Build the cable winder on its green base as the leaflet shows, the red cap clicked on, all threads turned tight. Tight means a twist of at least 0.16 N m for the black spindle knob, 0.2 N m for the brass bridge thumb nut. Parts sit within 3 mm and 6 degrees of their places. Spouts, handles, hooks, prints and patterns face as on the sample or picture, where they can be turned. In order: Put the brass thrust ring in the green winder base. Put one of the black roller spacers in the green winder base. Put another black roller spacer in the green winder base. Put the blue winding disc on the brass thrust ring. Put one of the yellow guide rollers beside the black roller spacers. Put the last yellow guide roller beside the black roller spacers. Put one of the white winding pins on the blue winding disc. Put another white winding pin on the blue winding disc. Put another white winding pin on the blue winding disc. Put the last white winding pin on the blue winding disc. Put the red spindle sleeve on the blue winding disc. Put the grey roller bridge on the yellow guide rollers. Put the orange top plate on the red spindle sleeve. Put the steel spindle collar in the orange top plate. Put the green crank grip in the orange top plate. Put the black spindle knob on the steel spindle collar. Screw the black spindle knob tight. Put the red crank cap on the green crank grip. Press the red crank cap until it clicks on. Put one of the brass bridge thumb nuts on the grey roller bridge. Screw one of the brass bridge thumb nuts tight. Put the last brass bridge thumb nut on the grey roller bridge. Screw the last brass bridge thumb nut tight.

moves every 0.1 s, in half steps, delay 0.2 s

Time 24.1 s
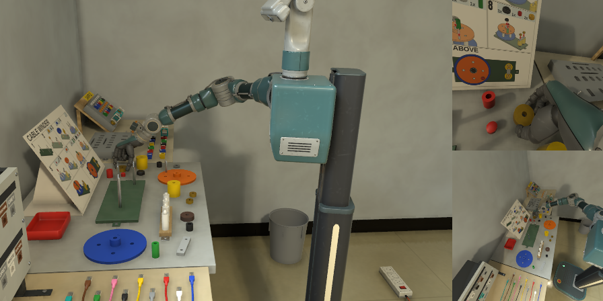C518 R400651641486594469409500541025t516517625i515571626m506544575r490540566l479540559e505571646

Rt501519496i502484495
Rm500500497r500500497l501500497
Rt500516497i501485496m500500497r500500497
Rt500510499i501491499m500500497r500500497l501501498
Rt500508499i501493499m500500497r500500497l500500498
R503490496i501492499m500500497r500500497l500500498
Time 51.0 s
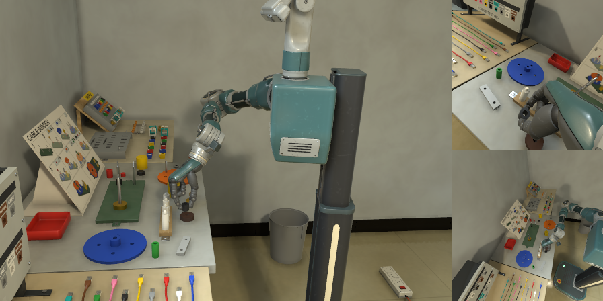C518 R471632531510595469405500468007t515530624i516560626m506544566r490541559l478541553e497578639

R431482593500522500500m500501498r500501498l500501499
R431484593500522500500
R433486593502522500500
R433484593502522502500
R433484593502522502500
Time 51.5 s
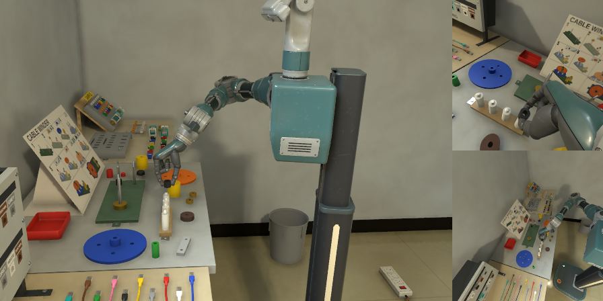C518 R454626554505595468401500486008t515530624i516560626m506545563r490542556l478542551e510568650

R433484595500522500500e533478519
R433484593500522500500e524478514
R433484593500522500500e517482509
R433484593502522502500e511486506
R436484589502522502500
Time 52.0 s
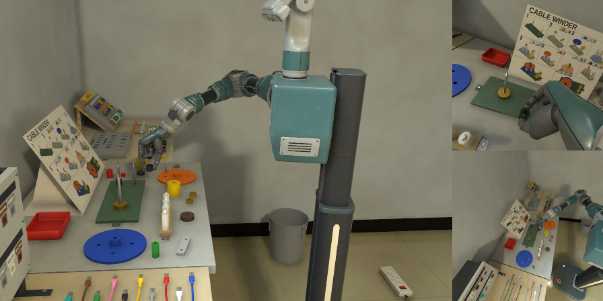C518 R436622578498595468400500505008t515530624i516560626m506545563r490542556l478542551e517563654

R441486582500520500500
R453494566500516500500
R472510538
R490518515502504500500
Rt502514496r500501500
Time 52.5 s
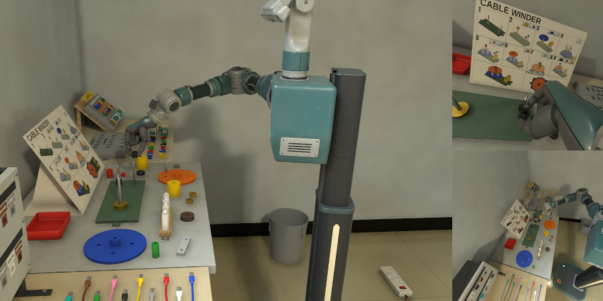C518 R421620599493595468402500521008t515530624i516560626m506545563r490542556l478542551e518562654

hold
hold
hold
R502508498
R502516498
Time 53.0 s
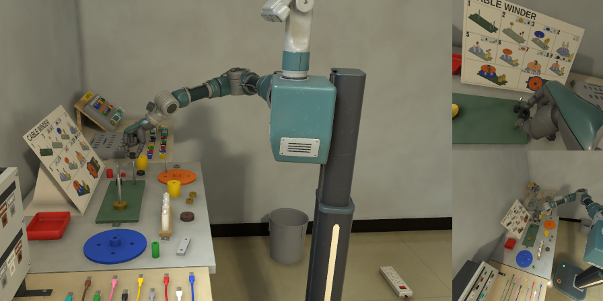C518 R421622600493595469403500522008t516530624i516560626m506545563r490543556l478542551e517563654

R502524498
R502524498
R502528498
R502528498
R502522498
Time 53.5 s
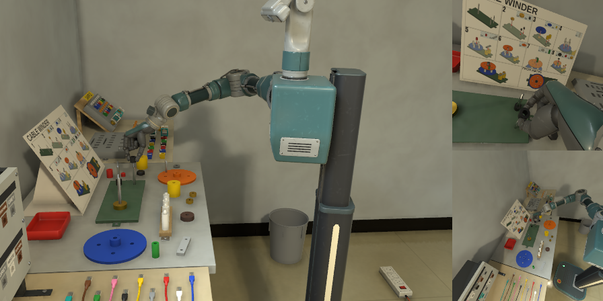C518 R421627600493595469402500522008t516530624i516560626m506545563r490543556l478542551e517565654

R502512498
R500504498
hold
R501502496
R503500494
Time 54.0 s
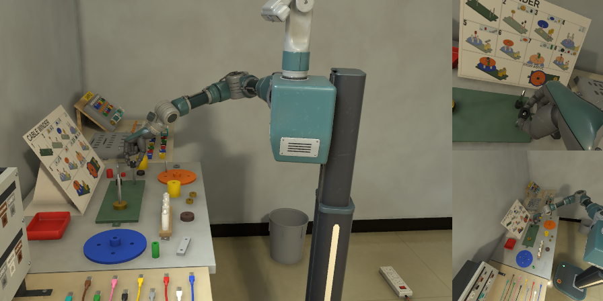C518 R421631600493595469403500522008t516530624i516560626m506545563r490543556l478542551e517566653

R507500495
R509500497
R506502501
R501502504
R498502500
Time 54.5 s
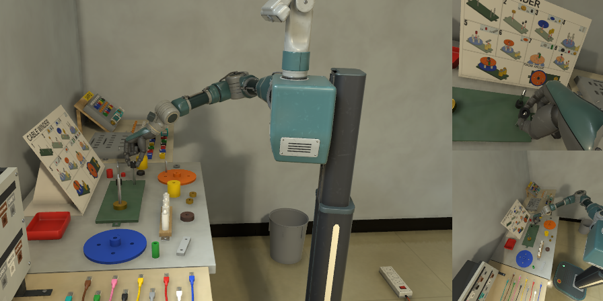C518 R421631600493595469403500522008t516530624i516560626m506545563r490543556l478542551e517566654

R499502496
hold
hold
hold
hold
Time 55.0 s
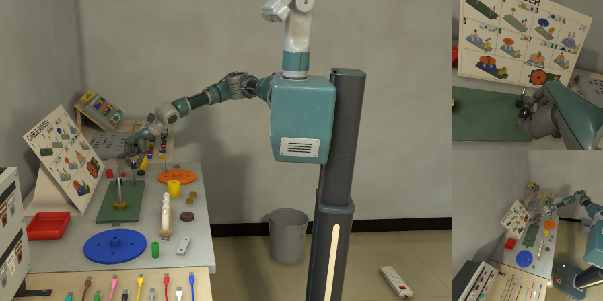C518 R421632600493595469403500522008t517530624i516560626m506545563r490543556l478542551e517566653

hold
R500498498
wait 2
R500508498
R500520498t500513497
R500540498
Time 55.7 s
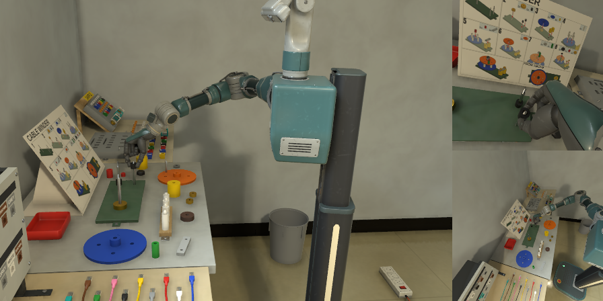C518 R421632600493595469402500522008t517530624i516560626m506545563r490543556l478542551e517567653

R500556498e489516492
R500562498
R502556498
R502540498
R502524498
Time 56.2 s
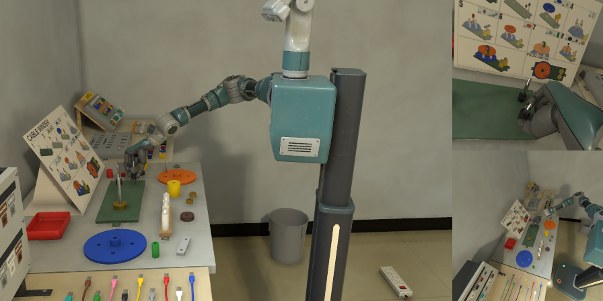C518 R421646600493595469402500522008t516529625i516559625m506545563r490543556l478542551e515571652

R500508498
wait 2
Rt500511497i501492497
Rt500504499i500497499
Rt500499500i500501500
R502500498t500499500i500501500
Rt500498500i500502500
R503500496t500498500i500503500
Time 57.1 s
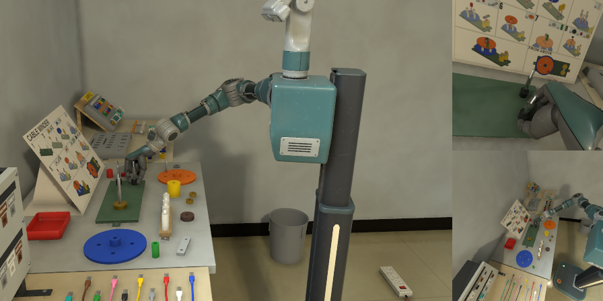C518 R421648600493595469403500522011t516527625i516561625m506545563r490543556l478542551e514572651

Rt500495500i500507500m500500502r500499501l500499501
Rt499489499i499512500m500501504r500500503l500500503
Rt499483499i499516500m500500505r500499504l500499504
Rt498482498i499513500m500498508r500500505l501498506
Rt499492500m500498507r500498505
Rt500501500i500503500r500500503l500499502
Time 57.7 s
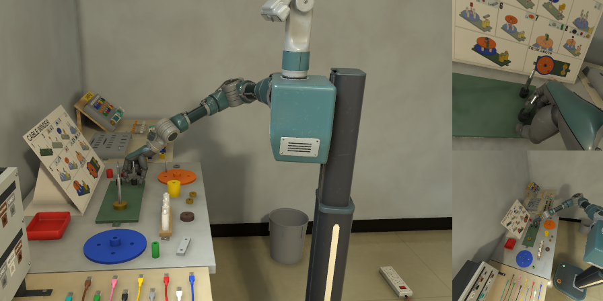C518 R421648600493595469403500522032t515513624i515576625m506545567r490542559l478541554e514573651

Rt500505501m500500502r500500502l500500502
Rt500505500m500500501r500500502
R502496498r500499503
R502486498r500499501
R500470498502498500500r500499501
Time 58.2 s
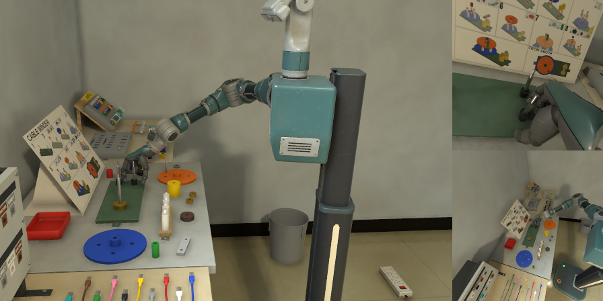C518 R421648600493595469402500522035t515512624i515580625m506544574r490541564l478540559e514573651

R500442498502490500500l501499500
R501418496500482500500
R503398494500476500500
R506392487500472500500e511454510
R518404464500468500500e509462507
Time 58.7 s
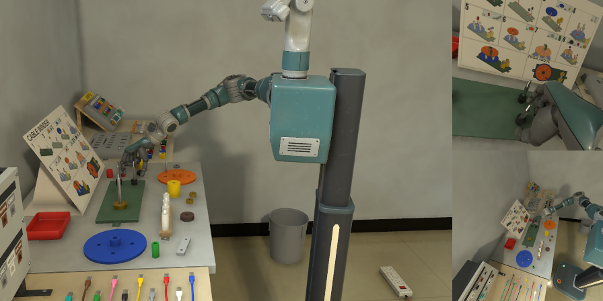C518 R421635600495595469401500514034t515513624i515580625m506544574r490540566l479539559e516566653

R532430438500464500500e502474502
R548468414502466500500e492488497
R553496403502468500500
R556518397500472498500
R554522397500474498500
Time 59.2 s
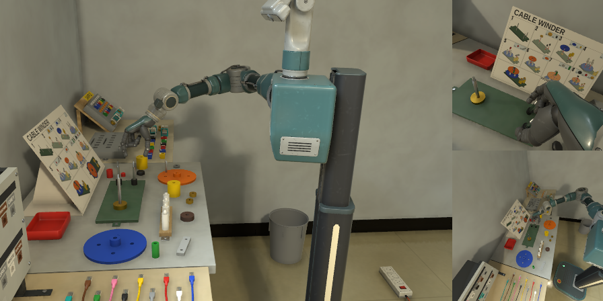C518 R428618587504595470401500487034t515513624i515580625m506544574r490540566l479539559e516560654

R551524395500472500500
R543524391500472500500e455514475
R533524390500472500500e441512463
R523524388500472500500e434512455
R512524386500470500500
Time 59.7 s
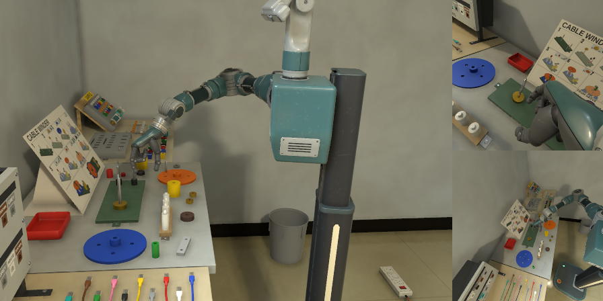C518 R441625559512595472408500461034t515513624i515580625m506544574r490540566l479539559e506563648

R500524385500470500500
R487522385500470500500
R479522387500472502500e424516413
R468522390500474502500e429512408
R462522391500474502500
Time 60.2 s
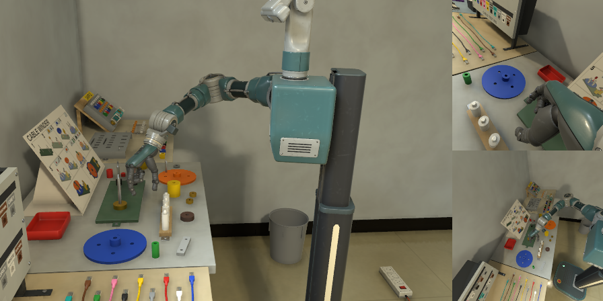C518 R441630534518595476419501441034t515513624i515580625m506544574r490540566l479539559e487568630

R458522392500474500500
R460520395500474502500
R462522403500476502500
R467522414500478502500
R478524444500484502500
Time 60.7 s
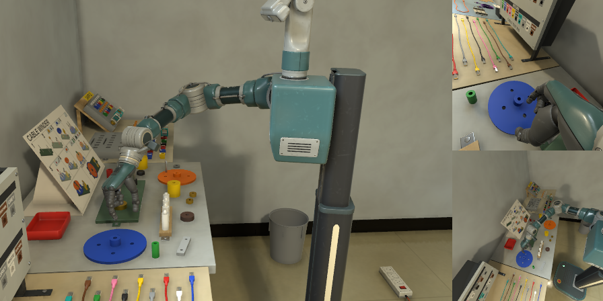C518 R431636507523595481435500424034t515513624i515580625m506544574r490540566l479539559e473574604

R492524470500490502500
R499516494
R502506498500498500500
hold
hold
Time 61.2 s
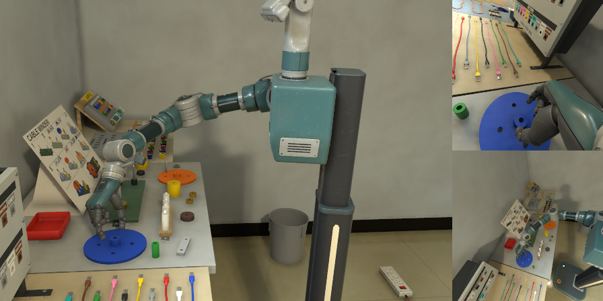C518 R427641497525596483444500417034t515513624i515580625m506544574r490540566l479539559e472579594

hold
R502506500t500505500i500495500
R504516503e500502498
R506528503i500495500
R506530501t500504500i500495500
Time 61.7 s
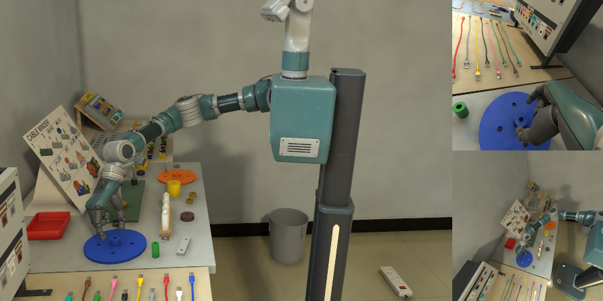C518 R427642498525595483444500417029t515516624i515577625m506544574r490540566l479539559e472580594

R504530499i500495500
R502522498t500503500i500495500
R502512498t500503500i500495500
Rt500504500i500495500
Ri500495500
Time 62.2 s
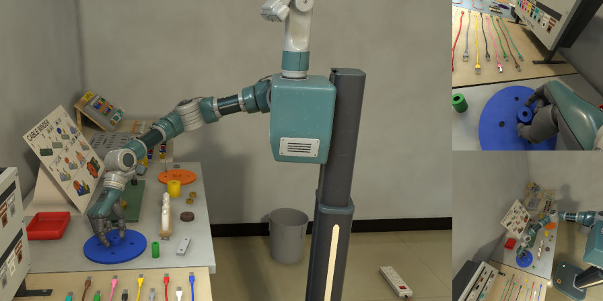C518 R427648498525595483444500417021t515521624i515570626m506543574r490540566l479539559e472583593

Rt500504500i500495500
Rt500499500i500494500
Ri500494500
Rt500504500i500495499
Rt501513498i501491497m500500498r500501498l500501498
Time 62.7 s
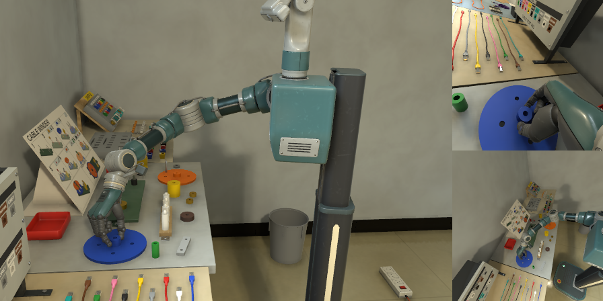C518 R428648498525595483444500417017t515522624i515564626m506543574r490540566l479539559e472583593

Rt502521495i502485494m500500497r500500497l500500497
Rt503521495i503484494m500500497l501500497
R502500498t502521495i503482494m500500497r500500497l501500497
Rm500500497r500500497
Rm500500497l500500498
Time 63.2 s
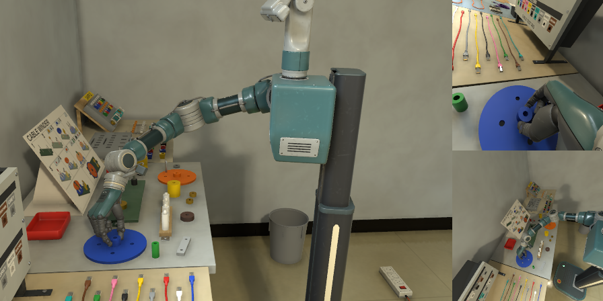C518 R428648498525595484444500417013t515525624i516563625m506544571r491540563l479539556e472583593

Rm500500497r499500497l500500498
hold
Ri503481493m500500497r500501497l500501498
hold
R502494498m500500497r500501498
R502480498r499501499l500501499
